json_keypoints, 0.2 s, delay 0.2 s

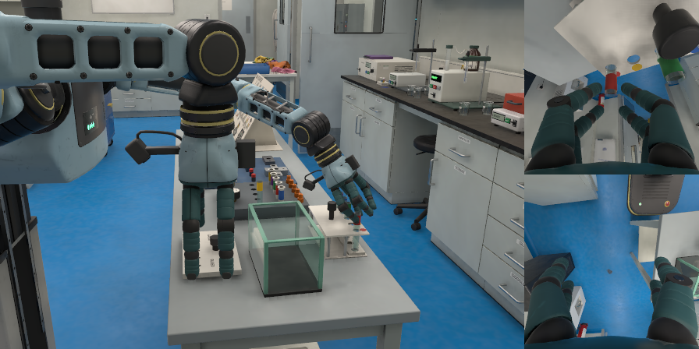R 350 -384 279, 0 0 -100, 0 100 0, 112, tips 19 -66 131, 19 66 131, -19 66 131, -19 -66 131. L 672 88 110, 53 -27 -81, 44 90 -1, 25, tips 19 20 131, 19 -21 132, -19 -19 131, -19 19 131. Base. Camera 375 -918 540, 6 95 -32, 100 -7 0
{"right": {"points": [349.8, -383.8, 398.7, 349.6, -449.4, 278.5, 349.6, -317.7, 278.8], "thumb": [18.6, -65.8, 131.2], "index": [18.6, 65.7, 131.2], "middle": [-18.6, 65.7, 131.2], "ring": [-18.6, -65.7, 131.2]}, "left": {"points": [608.9, 120.0, 207.2, 682.0, 108.0, 110.2, 662.6, 67.9, 110.7], "thumb": [18.9, 20.1, 131.1], "index": [18.6, -20.6, 131.6], "middle": [-18.6, -19.0, 131.0], "ring": [-18.6, 18.7, 130.7]}, "base": [0.0, 0.0, 0.000]}

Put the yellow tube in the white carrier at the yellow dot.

{"right": {"points": [349.7, -383.6, 398.7, 349.6, -449.3, 278.6, 349.7, -317.6, 278.7]}, "left": {"points": [599.7, 131.7, 258.2, 672.6, 118.1, 161.2, 652.1, 78.2, 161.7], "thumb": [18.1, 21.0, 131.1], "index": [18.6, -20.5, 130.6], "middle": [-18.6, -20.0, 130.9], "ring": [-18.6, 18.9, 131.1]}}
